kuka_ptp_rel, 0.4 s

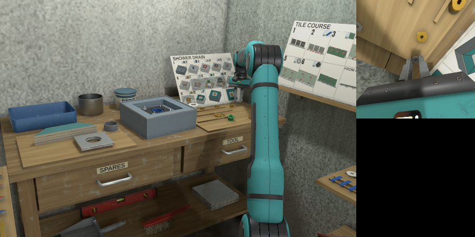R joints 36 28 75 0 77 13, 763 -504 42, 0 0 -100, 75 66 0, 18. Camera -466 682 517, 79 -51 -34, -53 -85 3

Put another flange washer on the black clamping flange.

PTP_REL {A1 -0.98, A2 -2.09, A3 -1.55, A4 -0.01, A5 3.64, A6 0.97}
GRIP(15.0)
